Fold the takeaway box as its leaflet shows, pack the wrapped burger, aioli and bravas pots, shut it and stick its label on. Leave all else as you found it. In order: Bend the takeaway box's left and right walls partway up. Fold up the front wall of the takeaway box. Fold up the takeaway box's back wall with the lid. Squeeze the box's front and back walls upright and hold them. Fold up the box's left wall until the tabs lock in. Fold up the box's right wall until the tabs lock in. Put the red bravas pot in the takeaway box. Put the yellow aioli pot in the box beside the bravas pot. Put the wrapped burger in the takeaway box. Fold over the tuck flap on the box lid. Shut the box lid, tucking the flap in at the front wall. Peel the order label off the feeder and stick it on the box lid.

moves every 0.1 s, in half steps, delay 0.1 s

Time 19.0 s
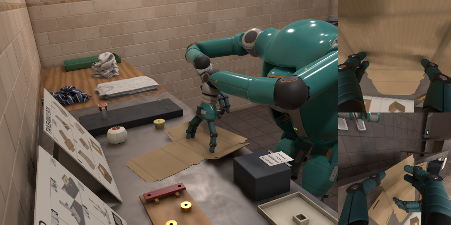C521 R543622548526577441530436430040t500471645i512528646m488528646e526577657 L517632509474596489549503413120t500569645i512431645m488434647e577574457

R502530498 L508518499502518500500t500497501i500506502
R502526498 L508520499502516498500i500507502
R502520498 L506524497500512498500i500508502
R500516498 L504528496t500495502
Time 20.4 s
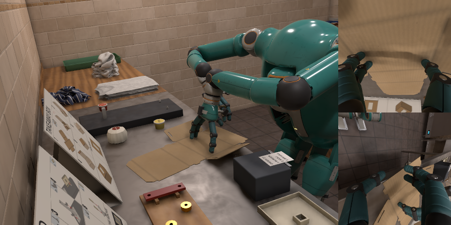C521 R544629548525577441530436430040t500471645i512528646m488528646e527582657 L518632510473596491540502408117t500569645i512429645m488442648e578574455

R498500498 Lt500494501i500508502m500496499
Lt500495501i500507502
R496490498502498500500 Lt500496501m500497499
R494474497504496502500e489478493 L504530498i500506502
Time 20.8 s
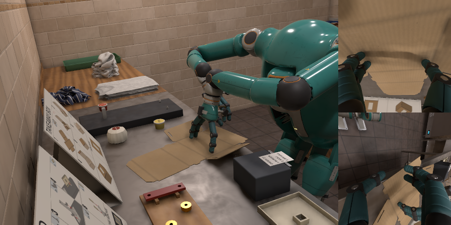C521 R544629548525577441530436429040t500471645i512528646m488528646e526582657 L518632510473596491540503408119t500569644i512429645m488438647e578574455

R482472494509490507500 L504532498t500496502m500498500
R469488489521478510500
R463502486527474513500 L504532496t500496502i500505502m500499500
R467512487523476512500
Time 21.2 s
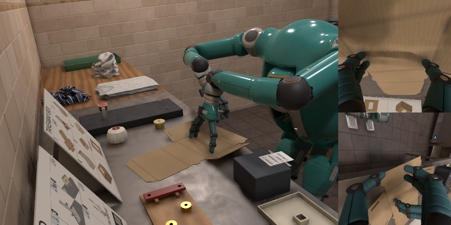C521 R539625546527584452542445427040t500471645i512528646m488528646e522579651 L518632510472596491540503408121t500570644i512430645m488435647e578574455

R479520492515484508500
R490526495 Lt500495502i500506502m500501500
R496522498 Lt500494502
Li500507502m500501500
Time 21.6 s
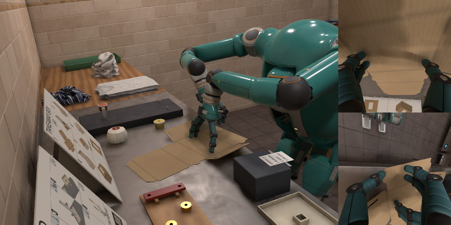C521 R536629545527589463551454427039t500472645i512528646m488528646e518580642 L518632510473596491540503408120t500570645i512430645m488436647e578574455

Rt500498501
Li500506502
Rt500496502 Lt500495502
R501504492 Lm500499500
R503502486t500495502 Lt500496501i500505502
R508502481 L504534496
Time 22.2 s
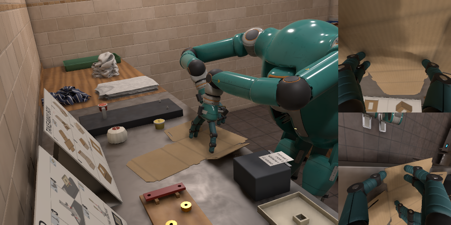C521 R536630545526589463552455427038t500473645i512528646m488528646e518580641 L518632510472596491540503408120t500570645i512430645m488436647e578574455

R510504477t500495501
R510502481t500496501
R505502486 Lm500499500
R503500490496500498500t500502501
